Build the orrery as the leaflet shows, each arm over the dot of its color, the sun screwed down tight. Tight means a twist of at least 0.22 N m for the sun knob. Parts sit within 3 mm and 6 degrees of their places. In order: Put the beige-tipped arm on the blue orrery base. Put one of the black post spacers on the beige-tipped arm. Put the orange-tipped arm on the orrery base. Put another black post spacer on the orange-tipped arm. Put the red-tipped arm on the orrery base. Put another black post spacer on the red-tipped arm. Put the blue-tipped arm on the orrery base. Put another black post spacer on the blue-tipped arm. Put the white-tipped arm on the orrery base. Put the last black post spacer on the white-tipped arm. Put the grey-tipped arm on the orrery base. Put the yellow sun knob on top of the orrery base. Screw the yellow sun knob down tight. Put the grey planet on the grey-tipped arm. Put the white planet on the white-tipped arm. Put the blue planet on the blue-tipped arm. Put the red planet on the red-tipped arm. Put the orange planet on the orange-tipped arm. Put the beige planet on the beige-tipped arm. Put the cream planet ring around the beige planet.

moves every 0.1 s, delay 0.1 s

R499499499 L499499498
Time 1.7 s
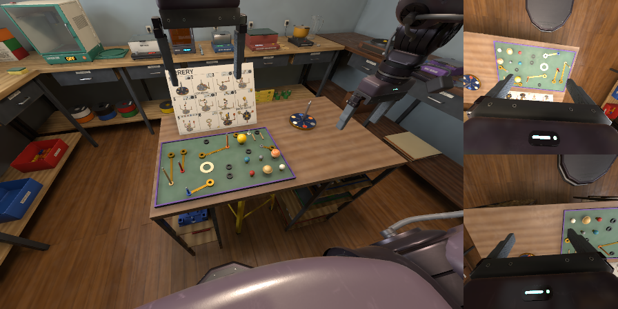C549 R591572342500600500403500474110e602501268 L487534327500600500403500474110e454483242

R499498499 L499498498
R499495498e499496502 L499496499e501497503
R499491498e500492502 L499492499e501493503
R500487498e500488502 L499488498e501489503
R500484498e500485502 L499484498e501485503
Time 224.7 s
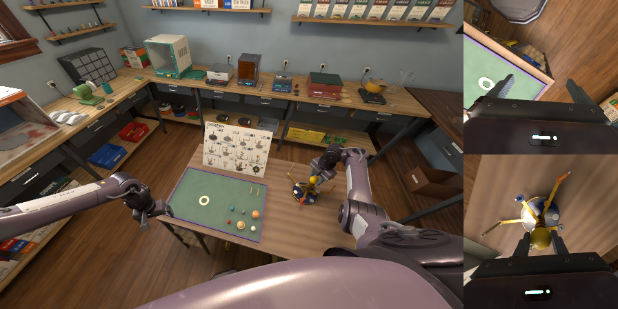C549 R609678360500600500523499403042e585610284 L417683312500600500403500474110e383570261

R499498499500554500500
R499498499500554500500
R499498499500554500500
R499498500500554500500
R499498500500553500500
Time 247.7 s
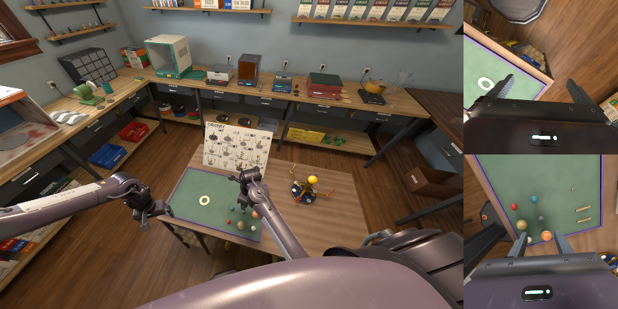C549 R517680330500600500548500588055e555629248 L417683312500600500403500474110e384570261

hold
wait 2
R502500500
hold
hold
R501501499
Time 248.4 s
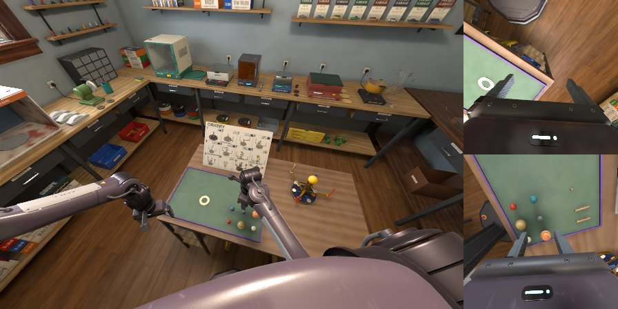C549 R517680330500600500548500588055e555629248 L417683312500600500403500474110e384570261

R501511499
R501522499
R500531498
R500535498
R501529499
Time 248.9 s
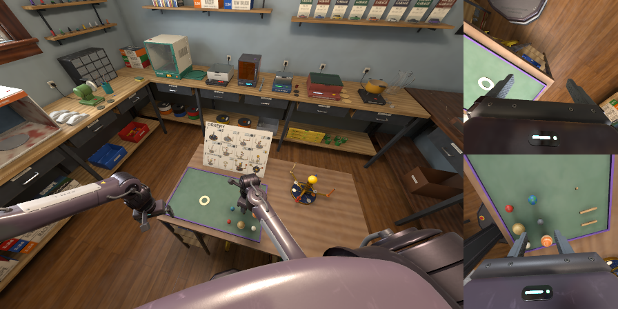C549 R517693330500600500548500588055e552629247 L417683312500600500403500474110e384570261

R501519499
R501509499
hold
hold
R501499499500500501479
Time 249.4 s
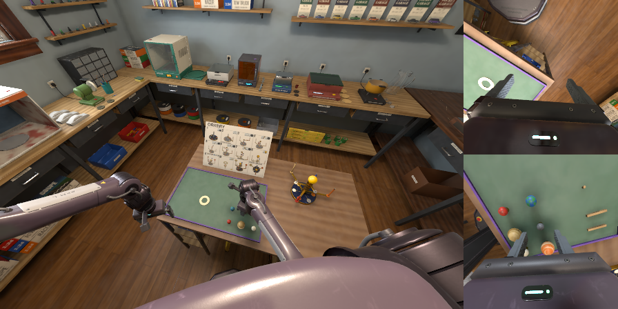C549 R517698330500600500548500588055e551629247 L417683312500600500403500474110e384570261

hold
R500500499500500500500
hold
R501500500
hold
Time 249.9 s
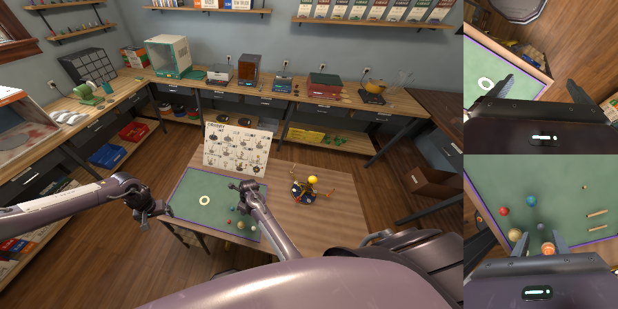C549 R517699330500600500548500588034e551629247 L417683312500600500403500474110e384570261

hold
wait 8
R500509499
R498518500e498500507
R498520500
R501519500
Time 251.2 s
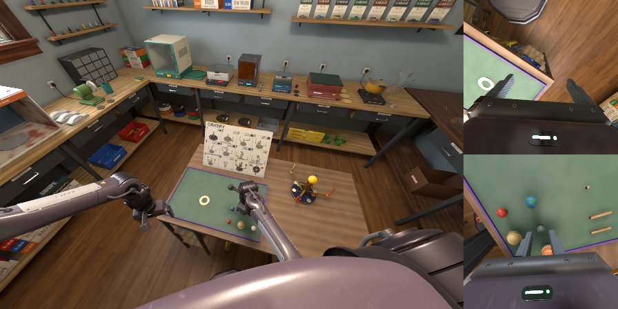C549 R516705330500600500548500588034e551629249 L417683312500600500403500474110e384570261

R501514499
R501509499
hold
hold
R500500499500500500466
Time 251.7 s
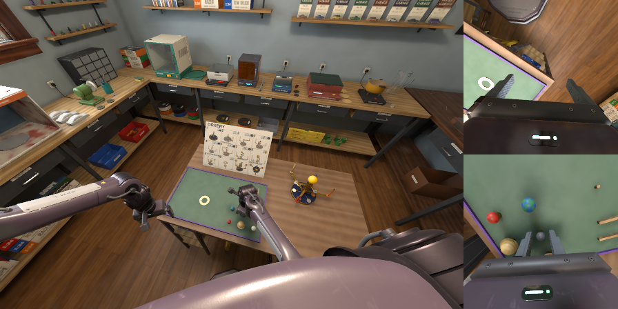C549 R517710330500600500548500588034e550629250 L417683312500600500403500474110e384570261

hold
R501499500
hold
hold
hold
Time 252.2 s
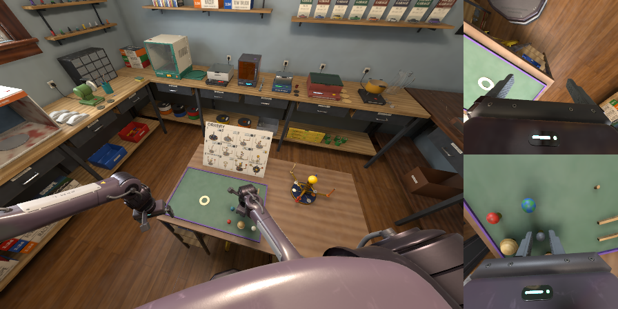C549 R516710330500600500548500588019e550629250 L417683312500600500403500474110e384570261

hold
hold
R501499499
R501494499
R501488499
R502482499500501500500
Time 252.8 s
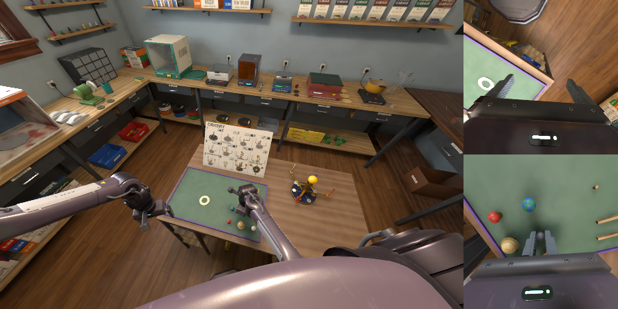C549 R516707330500600500548500588017e550629249 L417683312500600500403500474110e384570261

R505477500500502500500
R516472502500505500500
R528469504500508500500
R538472506500510500500
R544477507500511500500
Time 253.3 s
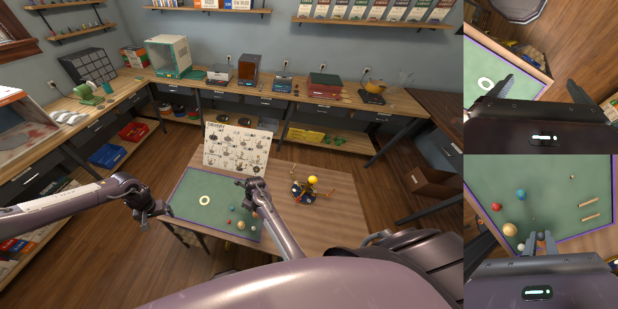C549 R527693332500600500558500581017e553629245 L417683312500600500403500474110e384570261

R547481507500511500500
R547484508500512500500
R548486508499512499500
R549487508499512499500
R549487508500513500500
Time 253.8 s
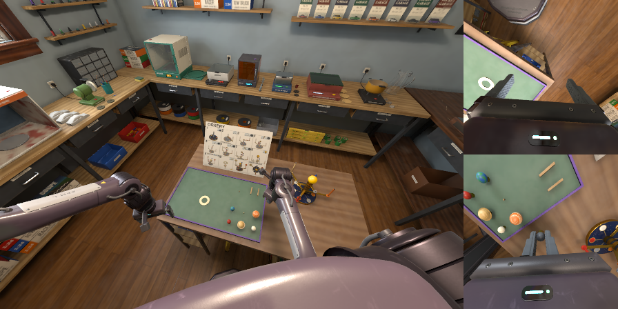C549 R556683337500600499577501564017e553629246 L417683312500600500403500474110e384570261

R549488507500513500500
R548488508500512499500
R549487508500512499500
R549487508500512500500
R549488507500512500500
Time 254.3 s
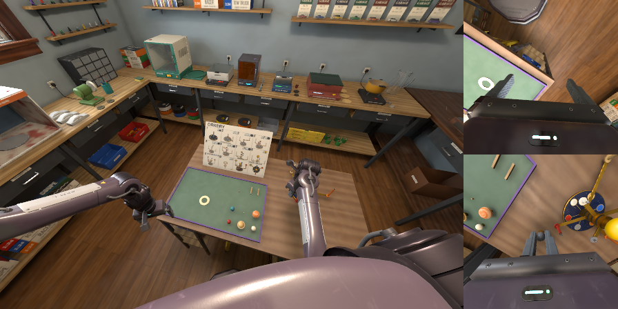C549 R583676342499600499590501544017e556628255 L417683312500600500403500474110e384570261

R548490507500511499500
R548492507500510499500
R546496507501509500500
R540500507501508500500
R527505504
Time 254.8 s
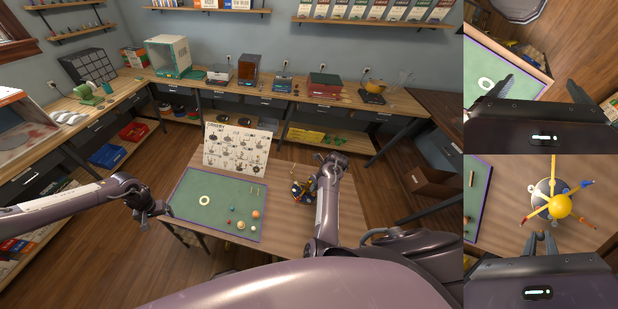C549 R607675346499600500596501528017e563626266 L417683312500600500403500474110e384570261

R514508501500501499500
R506506500
R501502499
hold
hold
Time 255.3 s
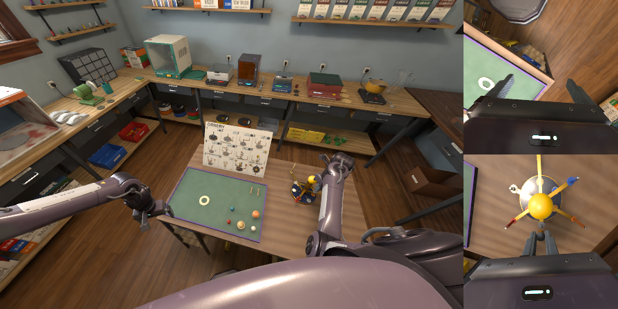C549 R610677346500600500596500528017e565625268 L417683312500600500403500474110e384570261

R500499499
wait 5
R498499499
hold
R499499498
hold
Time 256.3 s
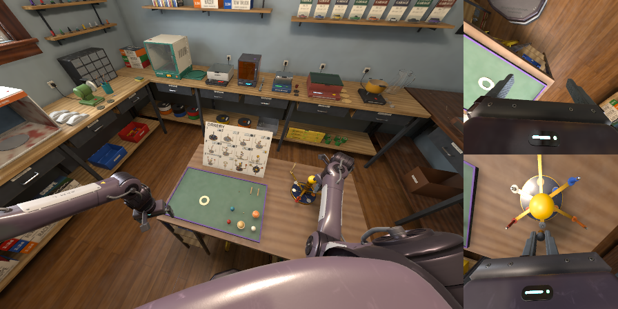C549 R609677346500600500596500528017e564625268 L417683312500600500403500474110e384570261

hold
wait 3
R501501503
R501503506
R501504505
R501504502
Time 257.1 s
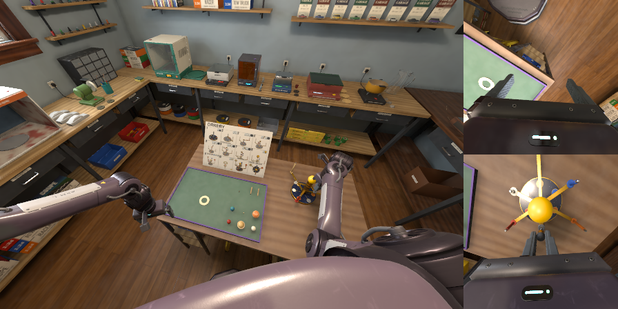C549 R610678348500600500596500528017e565624270 L417683312500600500403500474110e384570261

R500502500
R500500499
hold
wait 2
R499502499
R499505499
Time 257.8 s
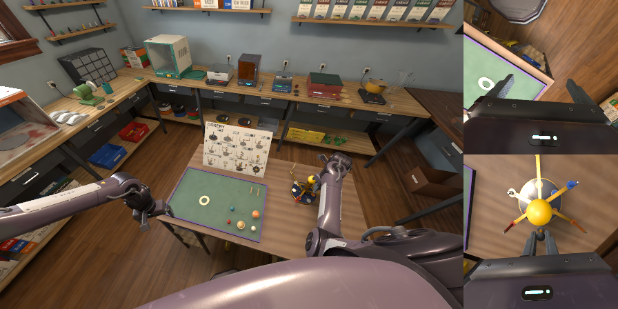C549 R610679349500600500596500528017e565624270 L417683312500600500403500474110e384570261

R500505499
R500504499
R500502499
hold
hold
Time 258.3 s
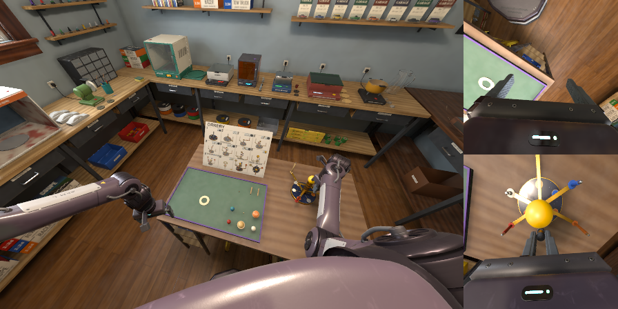C549 R610682349500600500596500528017e564624271 L417683312500600500403500474110e384570261

R499502499
R499504499500500500514
R500502498500500500513
R500501498
hold
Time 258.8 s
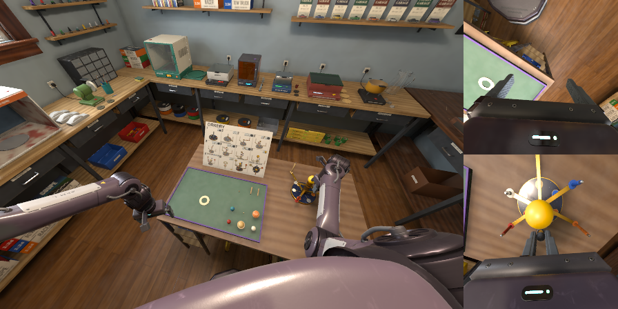C549 R610683349500600500596500528030e564624271 L417683312500600500403500474110e384570261

hold
R500499499
R500497499
R500488499
R498478498500499500508
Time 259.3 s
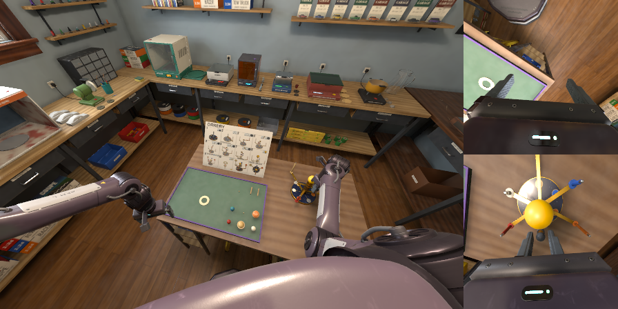C549 R610681349500600500596500528030e565624271 L417683312500600500403500474110e384570261

R488472493500495500500
R477473487500491500500e492507483
R465484482500487500500
R457495478500486500500
R454504477500485500500
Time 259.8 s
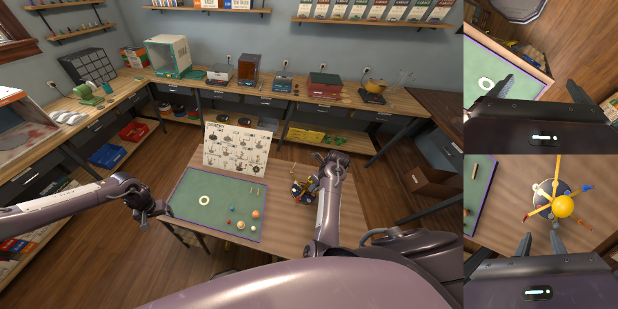C549 R595671342500600500589500545038e559628259 L417683312500600500403500474110e384570261

R455509477500484500500
R456512478500483501500
R456512478500483501500
R457512478500483501500
R457513478500483500500
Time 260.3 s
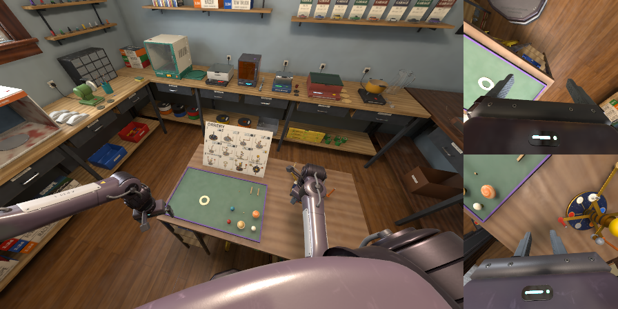C549 R571677330500600500570500571038e552628241 L417683312500600500403500474110e384570261

R457513479500483500500
R457513478499483501500
R457513478500483501500
R458514479500484500500
R458515479500485500500
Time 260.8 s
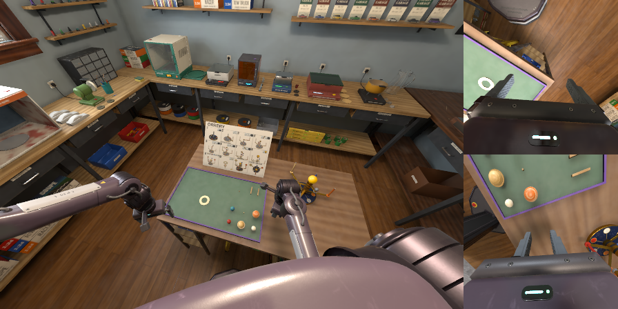C549 R547685319501600500544500590038e555626228 L417683312500600500403500474110e384570261

R459517479500485501500
R463520481500487501500
R469521484500490501500
R480518489500494501500
R490514494
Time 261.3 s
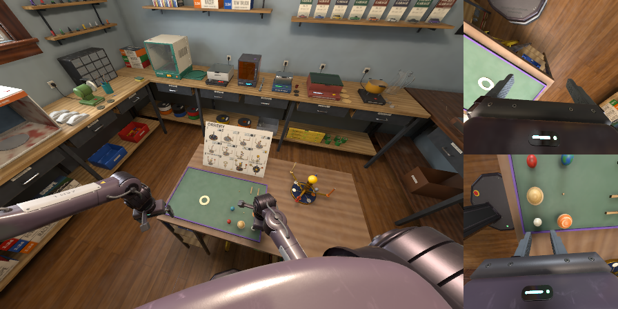C549 R528695310500600500524500597038e561625226 L417683312500600500403500474110e384570262

R497508498
hold
R501500499
hold
hold
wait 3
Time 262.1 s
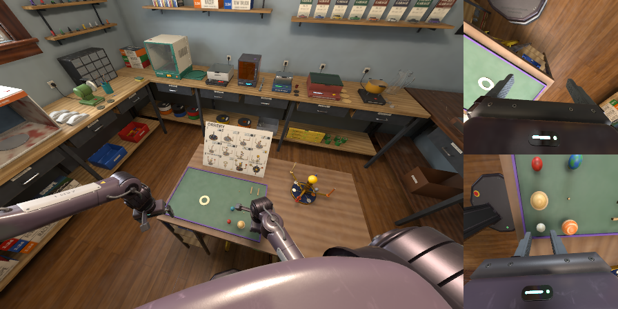C549 R527698309500600500524500597038e561625227 L417683312500600500403500474110e384570261

R502500500
hold
R501500499
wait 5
R500509500e502501506
R499519500e502502508
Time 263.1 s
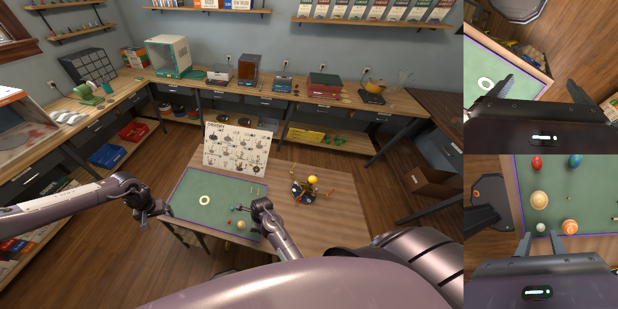C549 R527700309500600500524500597038e561625227 L417683312500600500403500474110e384570262

R500521500e499502507
R501518499e497502506
R501514499e497501505
R500509499e498501504
R500504499e499501503
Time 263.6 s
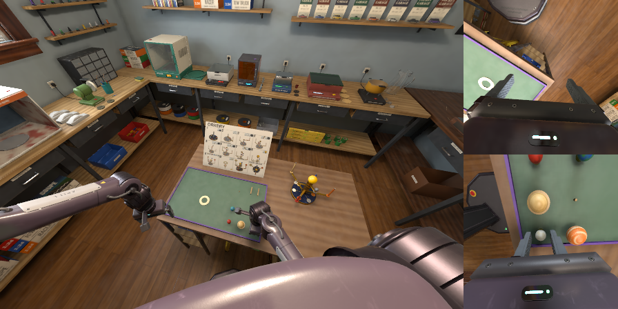C549 R527709309500600500524500597038e561626230 L417683312500600500403500474110e384570261

Re499501502
hold
R501499499500500500462
hold
hold
hold
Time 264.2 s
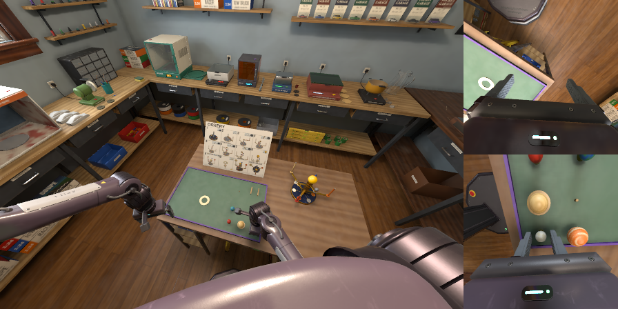C549 R527709309500600500524500597022e561626230 L417683312500600500403500474110e384570261

hold
hold
hold
R501495500
R501488500
R501482500500501500500
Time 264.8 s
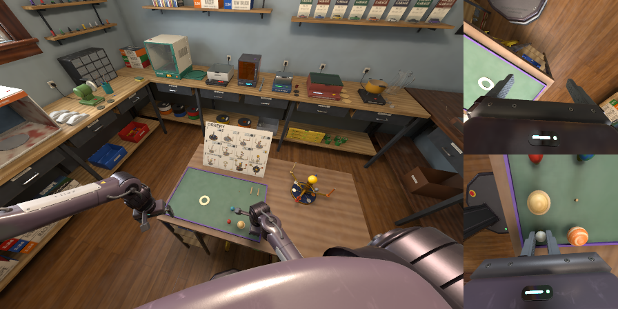C549 R527708309500600500524500597021e561626229 L417683312500600500403500474110e384570261

R504477501500503500500
R512471509500506500500
R521468517500509500500
R528471524500511500500
R533476528500512500500
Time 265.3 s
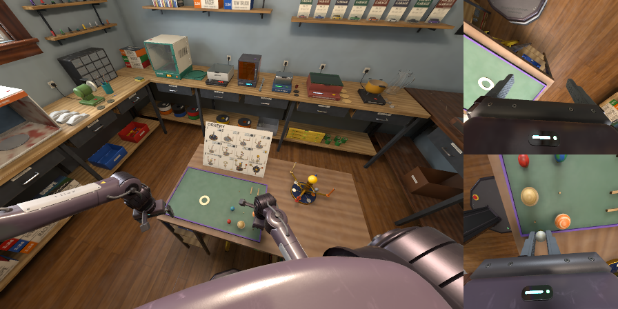C549 R534693315500600500534500594021e557626229 L417683312500600500403500474110e384570262

R535481530500513500500
R536483531500513499500
R537485531500514499500
R538486531500514500500
R538486531500514500500
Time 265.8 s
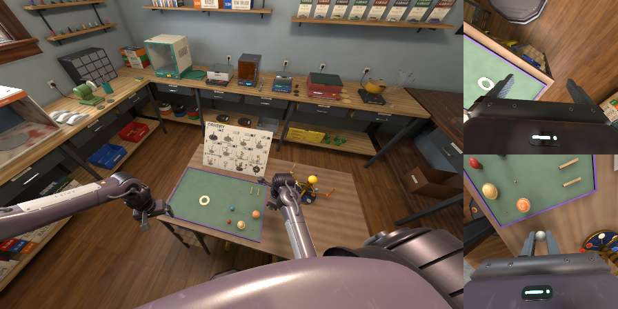C549 R553683332500600500557501582021e552629243 L417683312500600500403500474110e384570261

R538486531500514499500
R537487531500514499500
R537487531501513500500
R538488532501513500500
R537491531500512499500
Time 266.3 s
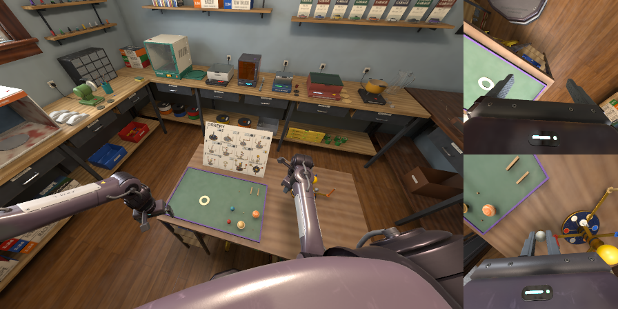C549 R576676352499600500578501562021e556627263 L417683312500600500403500474110e384570261

R535495529500510499500
R531499525501508500500
R521505517501505500500
R511508509
R504506503
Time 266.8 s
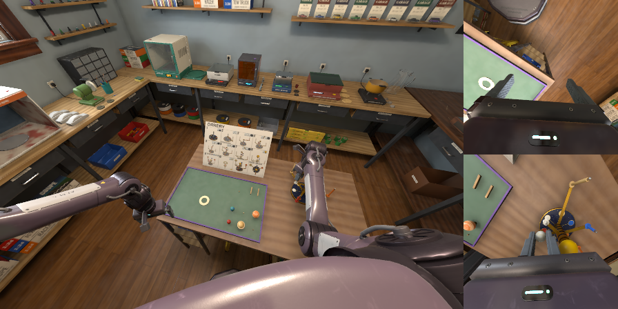C549 R589677363500600499585501552021e561622277 L417683312500600500403500474110e384570261

hold
R499500498
hold
R500499499
hold
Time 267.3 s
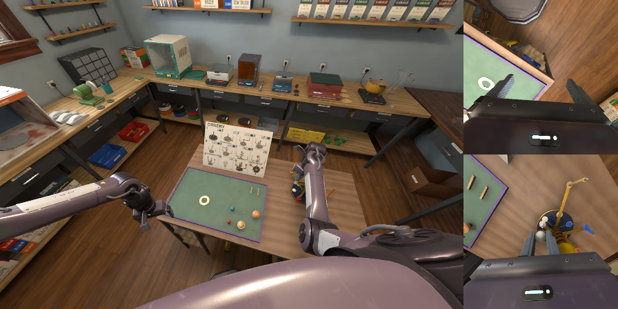C549 R590678364500600500585500552021e562622277 L417683312500600500403500474110e384570261

hold
hold
hold
hold
R499499498
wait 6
R501503502
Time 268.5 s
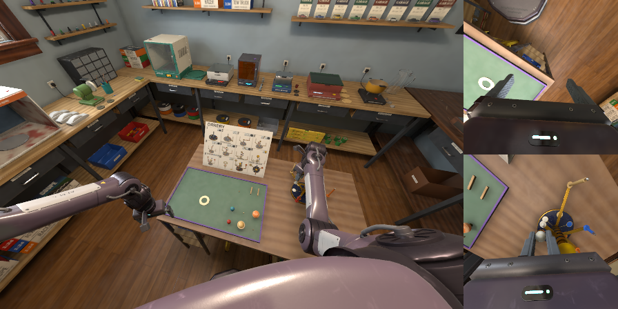C549 R590678363500600500585500552021e561622277 L417683312500600500403500474110e384570261

R503508504
R502508503
R501506501
R500505499
R500504499
